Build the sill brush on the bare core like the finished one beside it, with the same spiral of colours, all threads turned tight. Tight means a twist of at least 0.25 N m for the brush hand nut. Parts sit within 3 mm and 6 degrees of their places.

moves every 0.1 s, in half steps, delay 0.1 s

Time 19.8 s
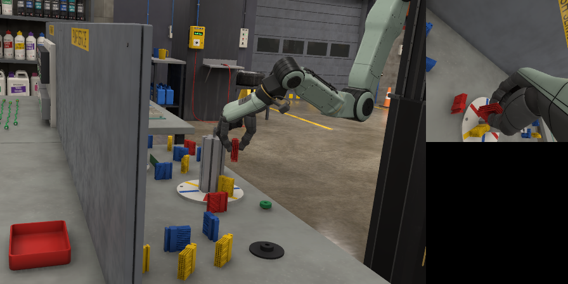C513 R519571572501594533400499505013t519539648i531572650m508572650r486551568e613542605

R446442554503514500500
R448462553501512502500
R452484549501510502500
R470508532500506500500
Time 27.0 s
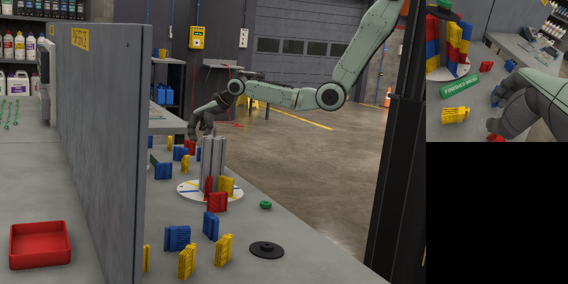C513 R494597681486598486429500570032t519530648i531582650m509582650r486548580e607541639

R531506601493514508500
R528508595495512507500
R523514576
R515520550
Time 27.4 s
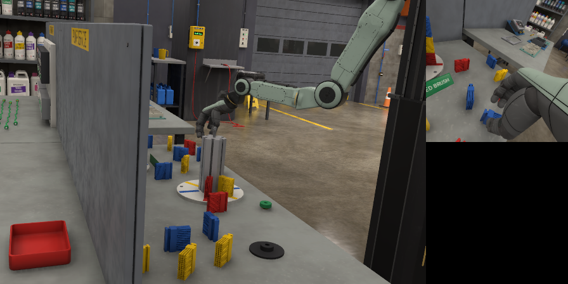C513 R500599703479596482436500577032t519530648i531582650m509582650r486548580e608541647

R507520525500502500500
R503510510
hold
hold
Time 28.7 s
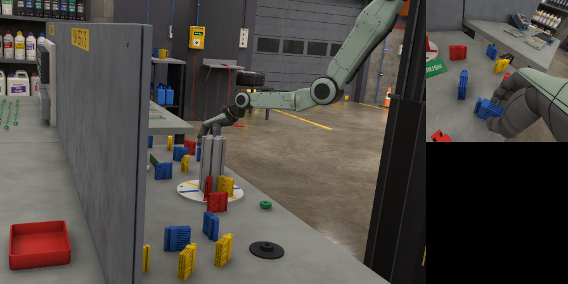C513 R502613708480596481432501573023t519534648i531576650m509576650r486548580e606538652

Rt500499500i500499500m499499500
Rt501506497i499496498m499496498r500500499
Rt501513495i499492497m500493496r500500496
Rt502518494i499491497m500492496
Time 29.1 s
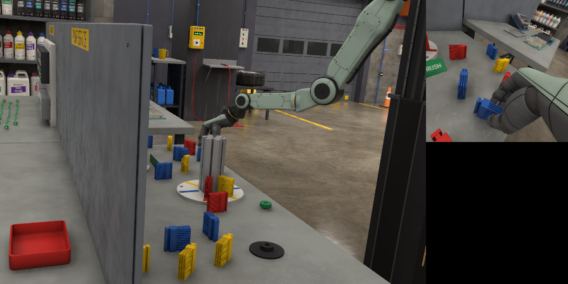C513 R502614708480596481432500574015t519537649i531572650m508572650r486548579e606538652

R500496500r500500496
R499476498t502518494i498490497m499491496r500500497
R502452493r500500497
R505432475500502500500r500501497
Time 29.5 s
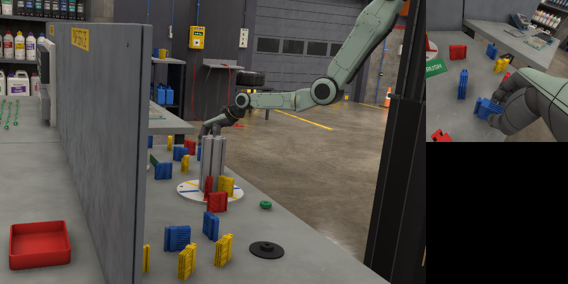C513 R502610708480596481432500574014t519539648i531571650m508572650r486548574e607539651

R510424456500504500500
R512424439500508500500r500501497
R516432428500510500500
R518438421499510498500r500501497
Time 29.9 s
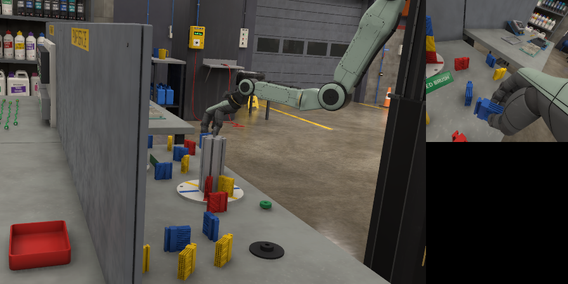C513 R504594697479596483436500577014t519539648i531571650m508571650r486549570e615544642

R519442415499510498500
R518446414499510498500
R518450411497510500500r500502499
R519454410497510500500
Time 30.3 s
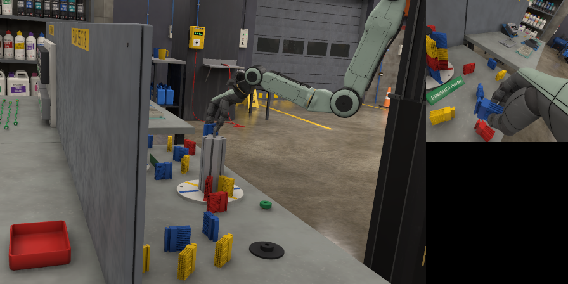C513 R508583681478596484442500581014t519539648i531571650m508571650r486550568e620546636

R521456408499512498500
R520456407499512498500
R520458407499510498500
R520460407499510498500
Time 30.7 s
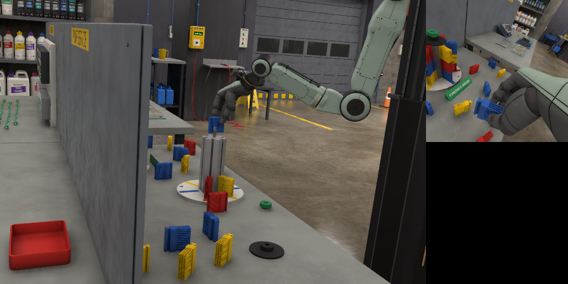C513 R513572659476596487450500587014t519539648i531571650m508571650r486552567e626547628

R520460404499510498500
R520462404499510498500
R520466404496510498500
R520472401496510498500
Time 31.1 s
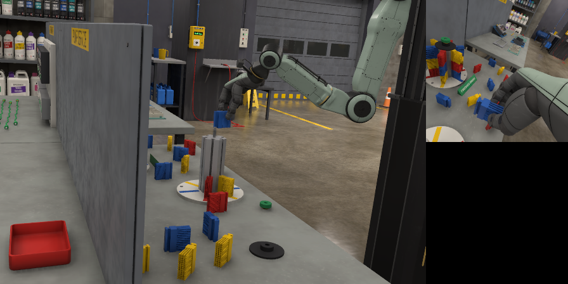C513 R518563638475596489458500591014t519539648i531571650m508572650r486552567e626547624

R520476401499510498500
R520490407499508498500
R516508418499504498500
R510526446499502498500
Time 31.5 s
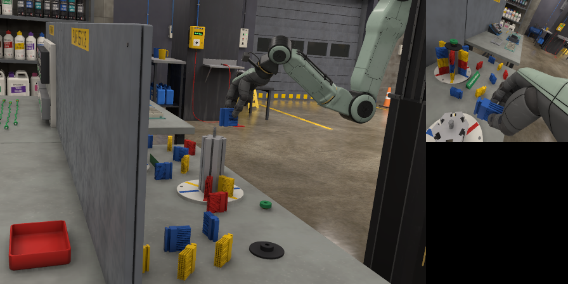C513 R522559618474596490464500593014t519539648i531571650m508571650r486552567e624547620

R506534472
R502524490
hold
hold
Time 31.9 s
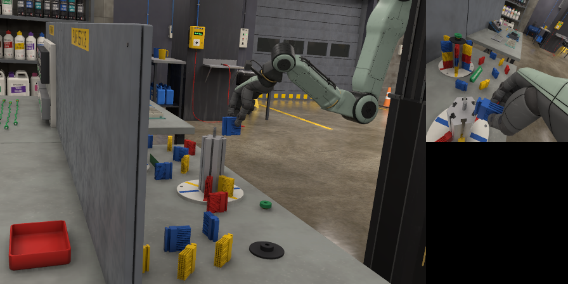C513 R524564612474596490465501594014t519539648i531571650m508572650r486552567e625547620

Rt501518495m500491497
hold
R499502498500496503500
R499502498501494507500
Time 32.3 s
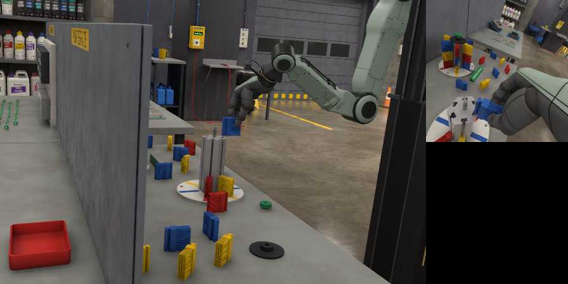C513 R524564612474596489465501594014t519539648i531571650m509572650r486552567e626547620

R500504500
R500508500501498502500
R500510500
R500510500
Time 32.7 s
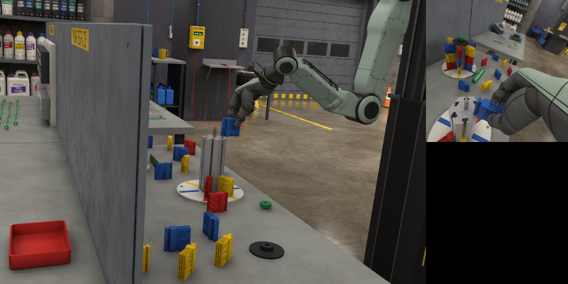C513 R523566612472595489462499593014t519539648i531571650m509572650r486552567e628547621

R500510500
R500510500
R500508500
hold
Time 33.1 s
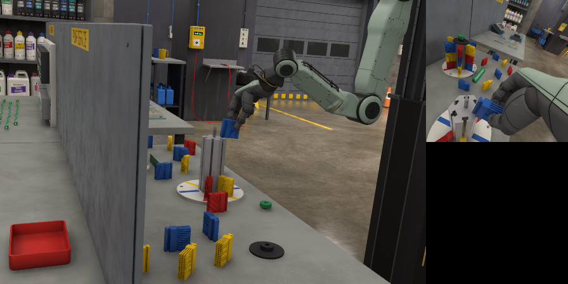C513 R523567612471595489462499592013t519539648i531571650m509572651r486552567e629547621

R499506498
hold
hold
R499500498
R499494498
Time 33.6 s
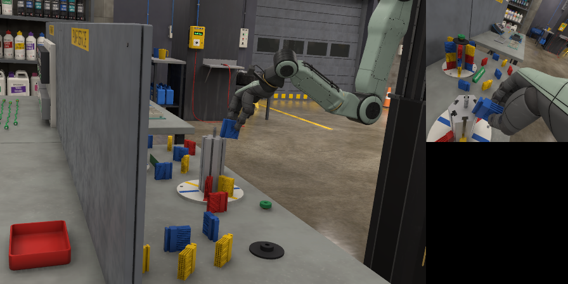C513 R524567612471595489462499593013t519539648i531571650m509572651r486552567e629548621

R499490498
R500488500500500500500
hold
hold
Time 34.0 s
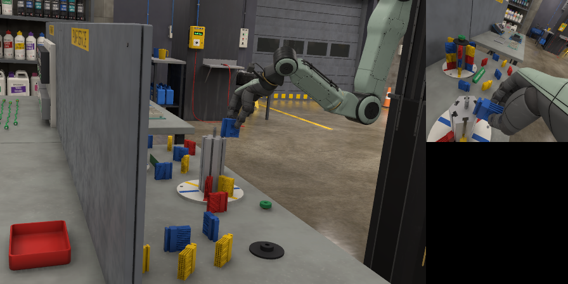C513 R523565612472595489462499592014t519539648i531571650m509572650r486552567e628547621

hold
hold
R500498500502502496500
R499496498502504493500
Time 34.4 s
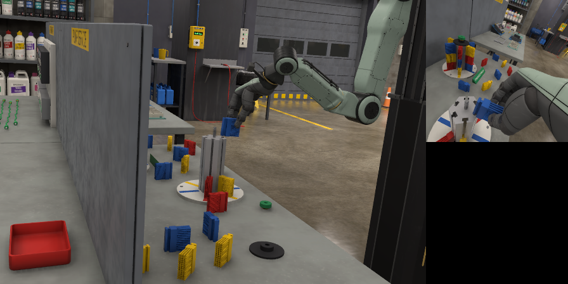C513 R523565612473596490463499593014t519539648i531571650m509572650r486552567e627547620

R497496500501504492500
R497496500502504493500t503518494m499490495
R498502501502504496500
R500508500
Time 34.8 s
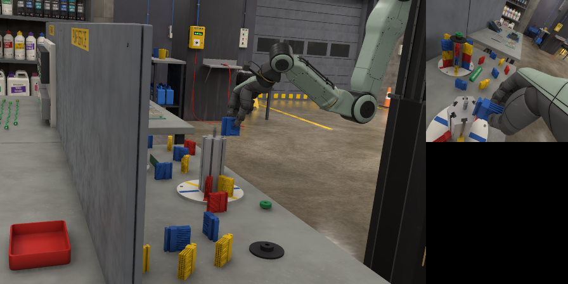C513 R523565612477597492465500594013t519539648i531571650m509571650r486552567e623547619

R500510500
R500510500
R500510500
R501508502
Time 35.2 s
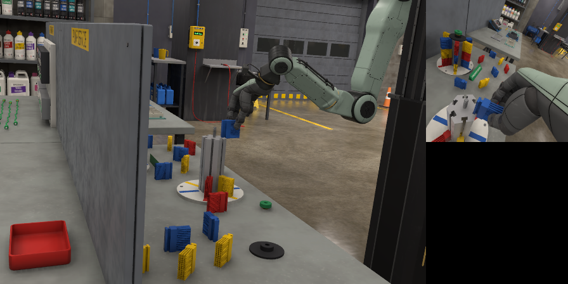C513 R523567612477597492466500594013t519539648i531571650m508571650r486552567e624547619

R501504502
R500502500
hold
hold
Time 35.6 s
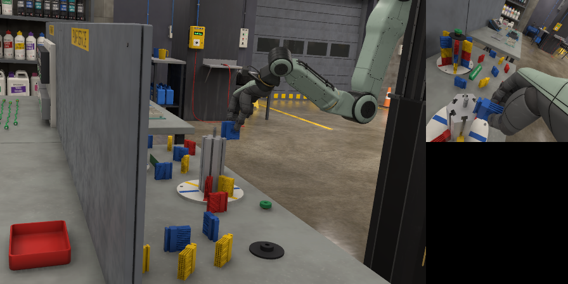C513 R523568612477597492466500594013t519538648i531571650m508571650r486552567e624547619

R500516500
R500536500
R501550502
R500558500
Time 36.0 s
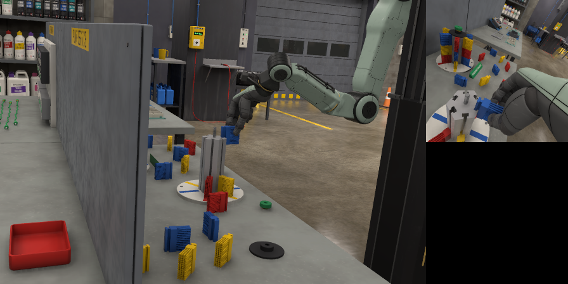C513 R523573612477597492466500594013t519538648i531571650m508571650r486552567e626547620

R500572500
R500584500
R500590500
R500588500
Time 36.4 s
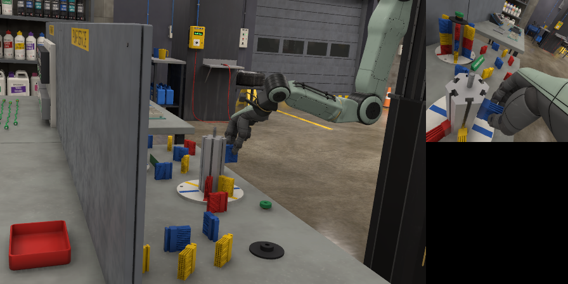C513 R523593612477597492466500594013t519538648i531571650m508571650r486552567e630548621

R500578500
R500568500
R500552500
R500536500
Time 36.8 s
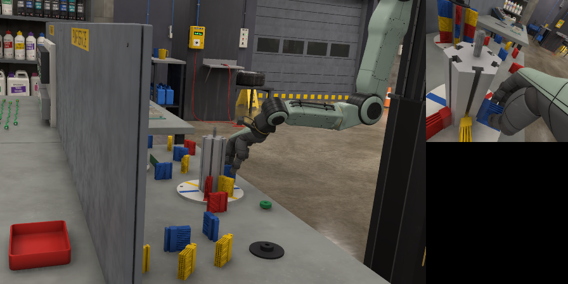C513 R523608612477597492466500594013t519538648i531571650m508571650r486552567e630548621

R500522500
R500512500
hold
hold
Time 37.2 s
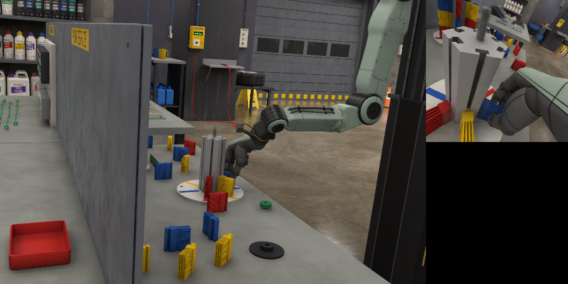C513 R523611612477597492466500594016t519537649i531572650m508573650r486552567e630548621

Rt502514496i499493498m499493497
Rt501505499i500498499m500498499
Rt500499500i500501500m500501500
hold
Rt500499500i500501500
Rm500501500
Rt500498500i500503500m500503500
Rt500497500
Rt500498500r500500501
Rt501500500i500502500m500502500r500498505
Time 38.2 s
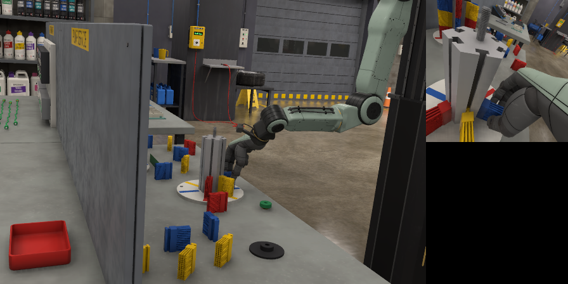C513 R523611612477597492466500594023t519534649i531575650m508576650r486552567e630548621

R500496500i500502500m500502500r500499506
R500474500t501497500i500505500m500505500r500499506
R501450507t500496500i500506500m500505500r500499506
R494446541500498500500i500504500r500498505
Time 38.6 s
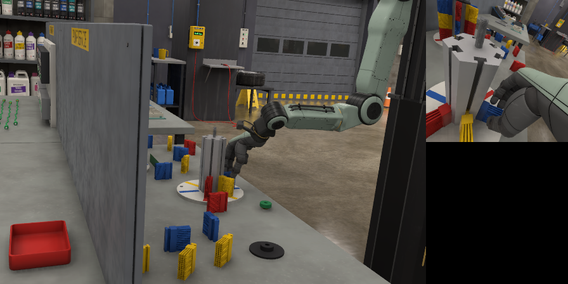C513 R523607612477597492466500594027t520533649i531579650m508579650r486551574e630548621

R489456578r500498504
R485472602
R483482609500498503500
R483490609r500500501
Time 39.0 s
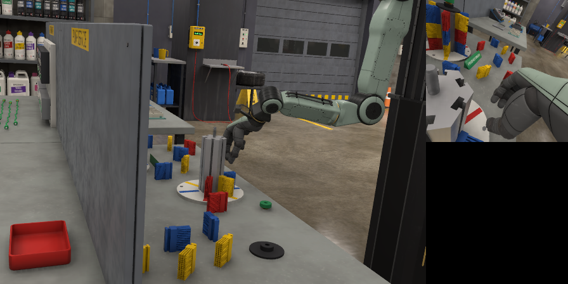C513 R520598633477597490464501593032t519531649i531582650m508582650r486548579e633548625

R484492608
R484494608501500502500
R484496611500498503500
R483498612
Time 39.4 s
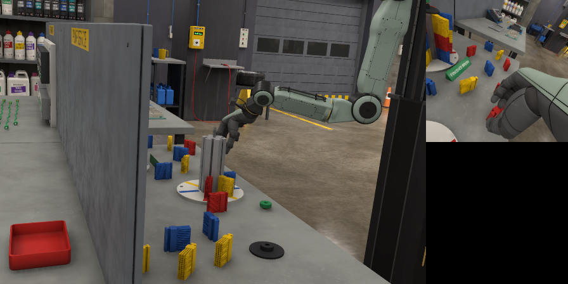C513 R516597657476597489463501593032t519530649i531582650m508582650r486548580e631548627

R481500610
R483506603501500502500
R486510594
R490520567503500503500
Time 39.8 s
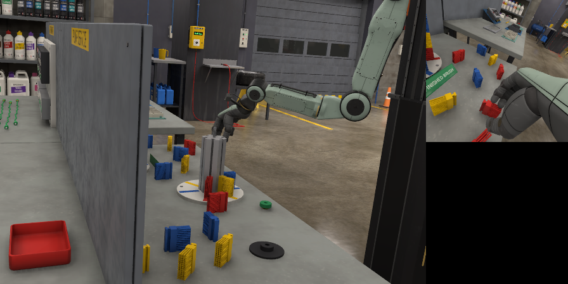C513 R513598680476596489462501592032t519530649i531582650m508582650r486548580e624547632

R493524539
R497518515
hold
hold
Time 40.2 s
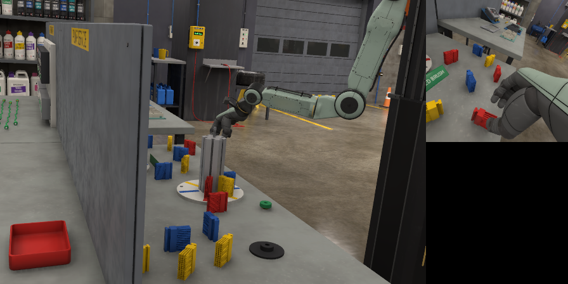C513 R512601685474596489462500592032t519530649i531582650m508582650r486548580e622546634

hold
R500516500
R501534502
R500542500
